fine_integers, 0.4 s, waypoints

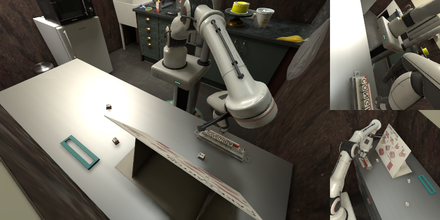R 419 447 103, -24 19 -95, -70 -71 3, 25, tips 22 34 176, 22 99 178, 9 61 105, -14 58 93, -30 55 85. Base. Camera 869 496 585, -57 -40 -72, -58 81 1
41938,44662,10312,-27947,11567,4479,2500,2158,3379,17639,2181,9871,17818,908,6148,10500,-1402,5753,9322,-3000,5528,8493,0,0,0

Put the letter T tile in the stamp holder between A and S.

46457,43859,9345,-31219,5968,989,2527,2195,3297,17636,2165,9817,17809,898,6165,10535,-1408,5762,9276,-2954,5533,8492,-16,8,-2
